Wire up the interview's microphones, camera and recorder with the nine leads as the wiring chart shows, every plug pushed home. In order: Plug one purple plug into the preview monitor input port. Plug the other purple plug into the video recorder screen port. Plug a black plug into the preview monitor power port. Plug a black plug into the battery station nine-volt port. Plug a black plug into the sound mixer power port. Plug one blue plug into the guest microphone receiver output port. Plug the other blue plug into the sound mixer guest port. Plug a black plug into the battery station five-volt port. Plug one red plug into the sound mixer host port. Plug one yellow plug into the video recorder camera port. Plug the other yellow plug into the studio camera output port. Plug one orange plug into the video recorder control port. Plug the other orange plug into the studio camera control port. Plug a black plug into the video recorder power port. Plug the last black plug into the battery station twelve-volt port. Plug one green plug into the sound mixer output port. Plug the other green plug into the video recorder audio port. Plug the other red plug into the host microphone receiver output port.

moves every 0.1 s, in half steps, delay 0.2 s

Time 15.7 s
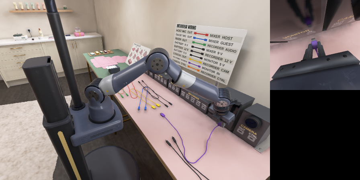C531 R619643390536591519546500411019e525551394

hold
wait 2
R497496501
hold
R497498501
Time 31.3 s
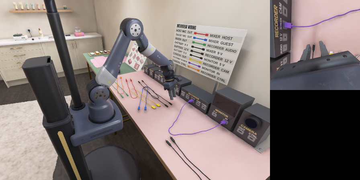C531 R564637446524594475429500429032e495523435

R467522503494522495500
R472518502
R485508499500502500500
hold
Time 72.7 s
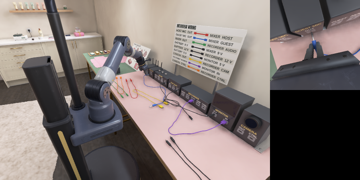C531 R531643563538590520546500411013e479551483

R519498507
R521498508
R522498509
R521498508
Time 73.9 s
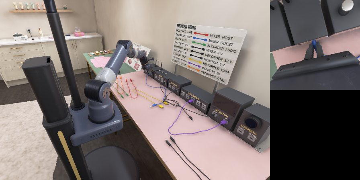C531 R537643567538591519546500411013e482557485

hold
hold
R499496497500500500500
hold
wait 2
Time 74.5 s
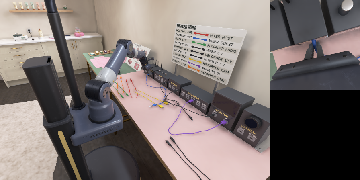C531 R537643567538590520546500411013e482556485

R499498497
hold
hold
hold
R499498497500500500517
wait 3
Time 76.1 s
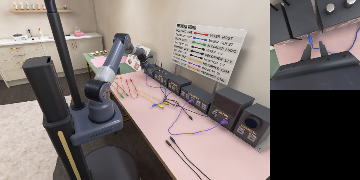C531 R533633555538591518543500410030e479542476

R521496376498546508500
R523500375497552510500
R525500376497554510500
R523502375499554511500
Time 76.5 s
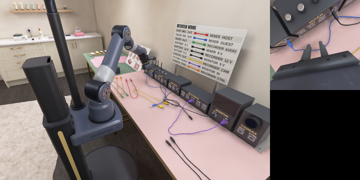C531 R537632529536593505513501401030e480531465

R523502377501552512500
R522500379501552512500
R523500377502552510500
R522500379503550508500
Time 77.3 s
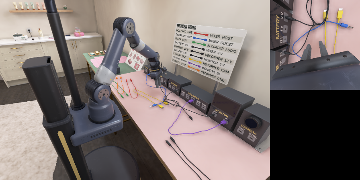C531 R546633477518598487439501421030e486521443

R521500385506548505500
R519500393506540505500
R518500408504530505500
R514498433502516501500
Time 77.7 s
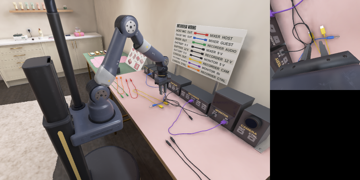C531 R550633452508599488415500447030e490519431

R508498453500506500500
R504500475
R501500494498500499500
hold
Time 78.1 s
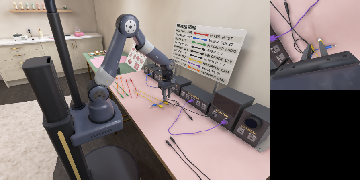C531 R553633441506599488411500454030e491518426

hold
R493506514498496499492
R486512531495492497500
R479520550491484495500
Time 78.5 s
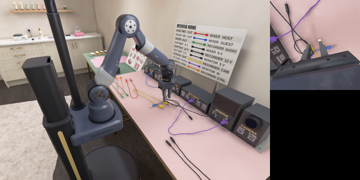C531 R552634442507599487412500453029e491519427

R476526564487476491500
R473530576484470487500
R470534581484470487500
R475542566489476490500
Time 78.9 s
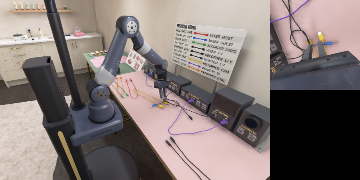C531 R548639456516597479421500439022e490521437

R484550545493482492500
R491546522
R497536505
R498524499
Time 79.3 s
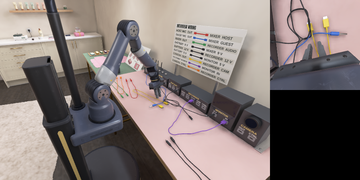C531 R544649467524594476430500429022e491527448

R499514497
R499508497
R501506498
hold
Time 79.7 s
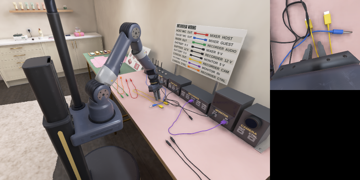C531 R544653467524594476430500429022e493529450

hold
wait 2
R498500499500500500478
hold
hold
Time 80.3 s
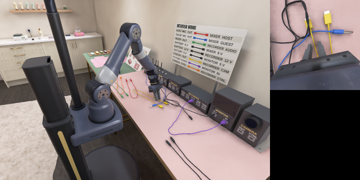C531 R544653467524594476429500429019e494529450

hold
hold
R501500498
hold
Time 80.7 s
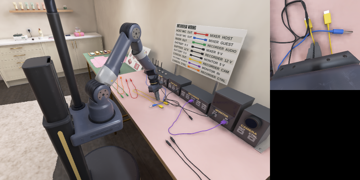C531 R544653467524594476429500429003e494529450

hold
R484494501
R467488503
R457486509500502500500
R456488516500504500500
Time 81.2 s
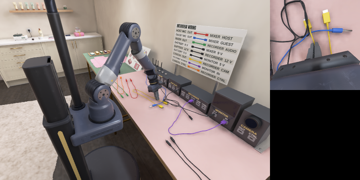C531 R540652467524594476430500429003e491527450

R457492523500504500500
R459496528500504500500
R461500532502504501500
R465502534501504503500
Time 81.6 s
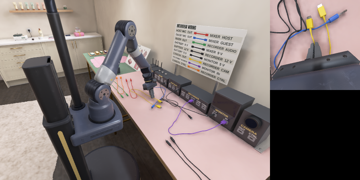C531 R532651472524594475428500431003e486526453

R467506535499504502500
R466508536500504500500
R470508532
R477506527502502501500
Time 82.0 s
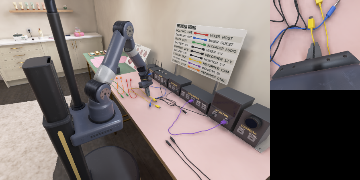C531 R524652480523594474426500433003e483527458

R488504514
hold
hold
hold
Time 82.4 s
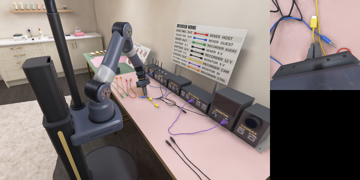C531 R521653484522594474425500434003e481528460

hold
hold
R501500498
hold
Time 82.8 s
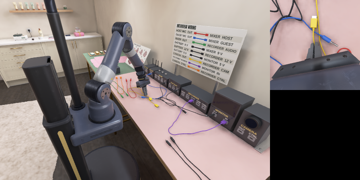C531 R521653484522594475425500434003e481528460

hold
hold
R499476497500502500500
R497452501500504500500
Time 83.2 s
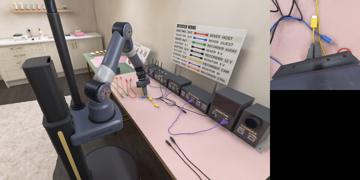C531 R521653484522594475425500434003e482528460

R490444515500506500500
R484452532500508500500
R477474545500508500500
R474498552500508500500
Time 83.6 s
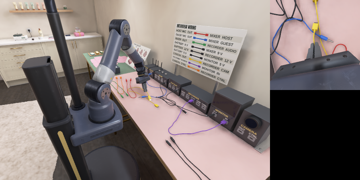C531 R520643488521594474422500437003e477524457

R475526548500508500500
R482546536500508500500
R489548521500506500500
R495542511
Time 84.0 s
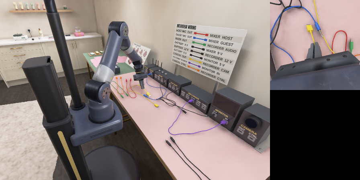C531 R515648498520594472418500442003e477530465

R498524504
hold
hold
hold
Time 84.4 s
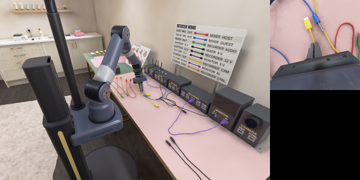C531 R514653500519594472418500443003e478534469

R499498497500502500526
hold
hold
hold
hold
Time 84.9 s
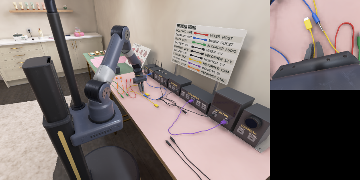C531 R514653500519594471417500444022e478534469

hold
R499496497
R494486495
R489472490
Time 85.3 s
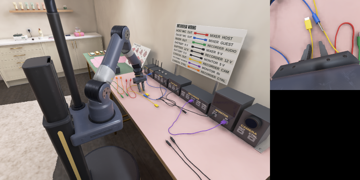C531 R514653500519594471417500444029e478533468

R484452483502496501500
R481440479502488501500
R488454485504468502500
R498478495503448504500
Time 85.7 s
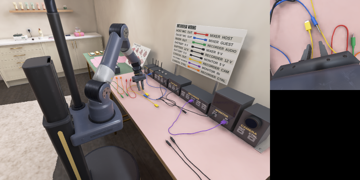C531 R512646497520594473419500442029e474527462

R501488498503438504500
R501490498503436504500
R501490498503436504500
R503492499504438506500
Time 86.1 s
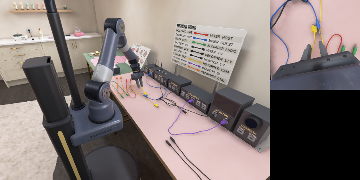C531 R511641496526595483446500416029e470521456

R500490500504438506500
R501490498501436507500
R499492497499436506500
R499492497499436506500
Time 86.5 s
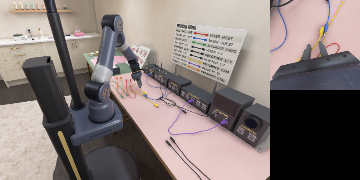C531 R511639497526596498491500400029e469518450

R499490497499436506500
R499490497499438506500
R500492496497438505500
R500494496495436504500
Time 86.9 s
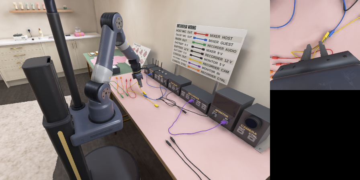C531 R511638496520598508538500408029e470516445

R500492496495436504500
R499492493495436504500
R499492493494436504500
R501492494495436502500
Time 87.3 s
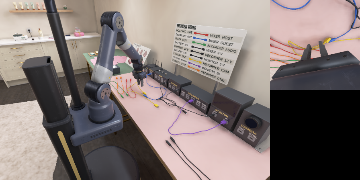C531 R510636496511599513576500435029e472515443

R501492494495436502500
R502492492495436502500
R502492492497436501500
R502492492498436499500
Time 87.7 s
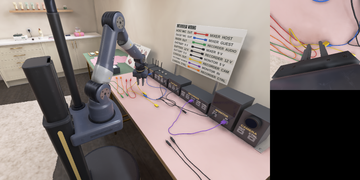C531 R510635495503599511597500477029e473516442

R500494491496436498500
R500494491496436498500
R502494492498436499500
R505494489502438501500
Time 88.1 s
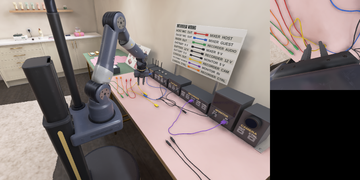C531 R511633493498600509597500525029e474516442

R514500473510452507500
R524508458520468514500
R525520456529482522500
R521526464536494527500
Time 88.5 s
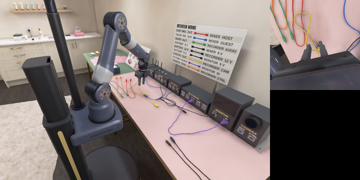C531 R513633489490599512579500561029e478516439

R518526469527500523500
R515524474514500512500
R508514484
R501504494502500501500
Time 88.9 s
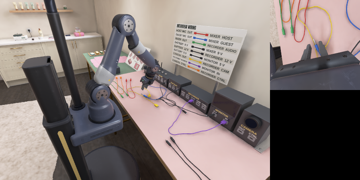C531 R517639482473591531576500565029e489520436

hold
hold
R504518493500492500497
R505538489500484500500
